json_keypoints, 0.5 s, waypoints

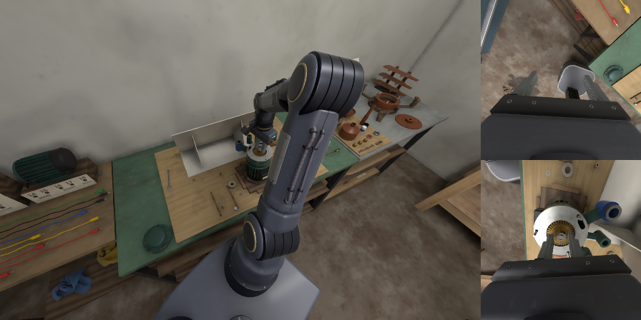R 320 -489 224, 0 0 -100, 100 -9 0, 29. L 436 399 324, -1 -1 -100, 26 -96 1, 92. Base. Head -46 52. Camera 25 -56 793, 43 -45 -78, -72 -69 0
{"right": {"points": [319.6, -489.2, 344.4, 295.4, -487.1, 224.4, 343.7, -491.5, 224.4]}, "left": {"points": [436.8, 400.3, 444.3, 450.9, 345.2, 324.7, 421.4, 453.4, 323.9]}, "base": [0.0, 0.0, 0.000], "head": [-0.808, 0.901]}

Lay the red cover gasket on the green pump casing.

{"right": {"points": [314.0, -539.6, 374.4, 287.9, -524.8, 255.0, 334.9, -552.4, 253.8]}, "left": {"points": [436.7, 400.8, 444.2, 450.9, 345.7, 324.6, 421.4, 453.9, 323.8]}, "base": [0.1, -0.8, 0.001]}
